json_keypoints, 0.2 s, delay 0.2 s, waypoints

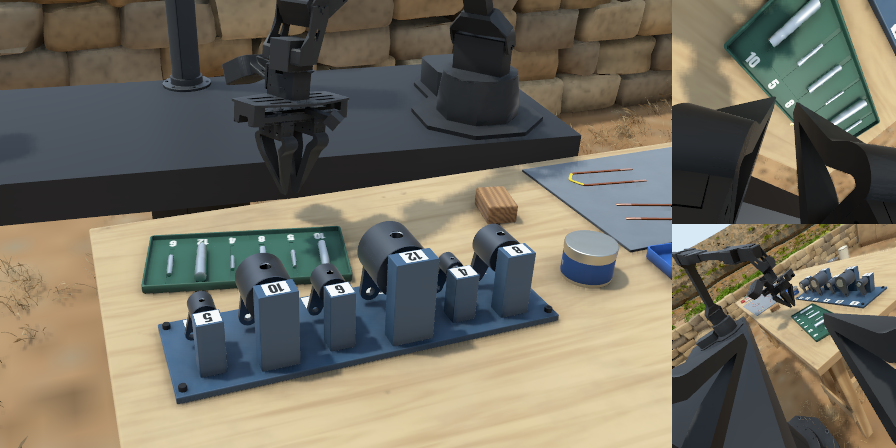R 262 -272 196, 36 93 -8, 91 -37 -20, 66. L 388 92 80, 14 -12 -98, 52 -83 18, 17. Camera 1215 -41 480, -86 20 -48, 22 97 1
{"right": {"points": [219.4, -384.0, 206.1, 223.1, -256.6, 205.0, 301.3, -288.0, 187.9]}, "left": {"points": [371.4, 106.3, 197.9, 397.4, 76.2, 83.2, 378.2, 106.9, 76.7]}}

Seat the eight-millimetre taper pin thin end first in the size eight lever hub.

{"right": {"points": [219.4, -384.0, 206.2, 223.1, -256.6, 205.6, 301.3, -288.0, 188.4]}, "left": {"points": [369.8, 68.6, 175.0, 404.6, 50.4, 60.1, 404.0, 87.2, 60.0]}}
